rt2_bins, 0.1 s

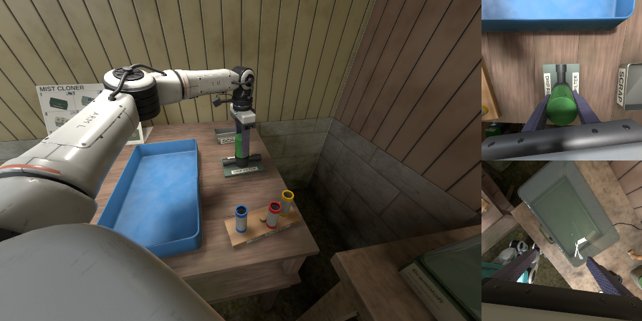R 332 -385 1183, 0 0 -100, 0 -100 0, 128. L 592 360 950, 0 0 -100, 56 83 0, 54. Base. Head 35 38. Camera 140 50 1320, 64 45 -62, 57 -82 0

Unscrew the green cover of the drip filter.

0 128 128 128 128 128 128 0 128 128 128 128 128 171 167 128 128 128 128 128
